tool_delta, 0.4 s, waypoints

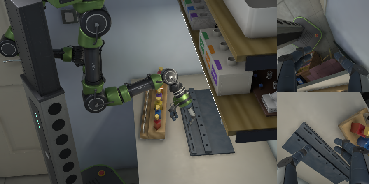R 147 1167 1373, 1 100 1, -82 0 57, 60, tips 0 -39 145, 12 38 146, -12 38 147. L -331 1212 1778, 0 100 -1, 46 0 89, 60, tips 0 39 146, 12 -38 147, -12 -38 147. Base. Camera 2108, -3 59 81, 100 5 0

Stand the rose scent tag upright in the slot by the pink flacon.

done
